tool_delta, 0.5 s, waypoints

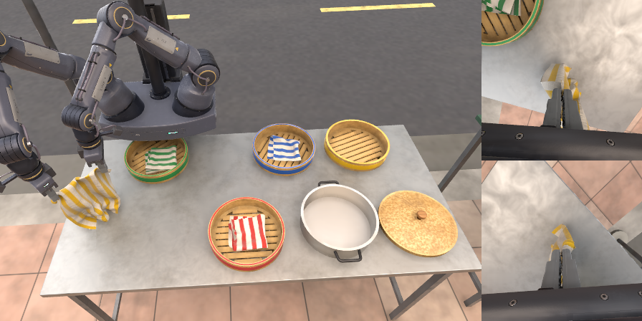R -611 827 577, 1 100 2, -80 0 60, 2. L -483 827 689, -3 100 -1, 29 0 -96, 2. Base. Camera 1796, -2 76 65, 100 2 0

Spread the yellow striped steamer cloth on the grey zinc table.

R507479465501498512498 L526532463501499500498 B500500500
